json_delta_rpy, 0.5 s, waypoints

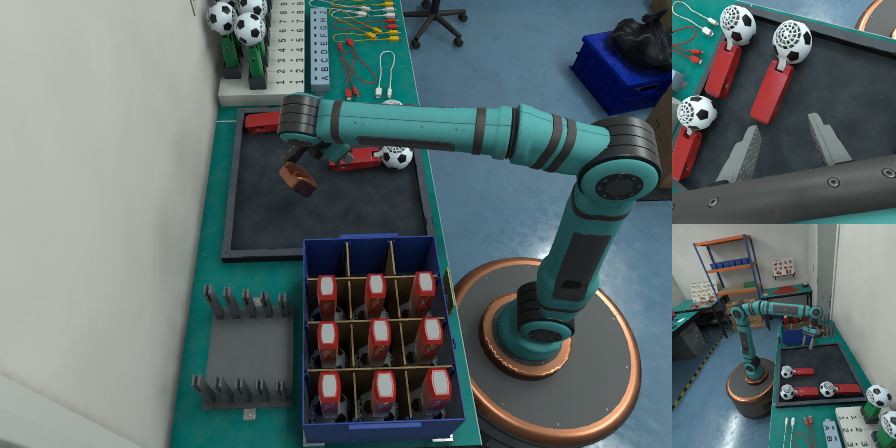R 619 -213 179, -30 -45 -84, -67 73 -15, 54. Base. Camera 596 547 1014, 2 -55 -83, -100 -4 0

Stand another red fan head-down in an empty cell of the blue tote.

{"arm": {"position": {"x": 58.4, "y": -92.2, "z": -72.8}, "rotation": {"roll": 7.4, "pitch": 4.3, "yaw": -37.7}}}
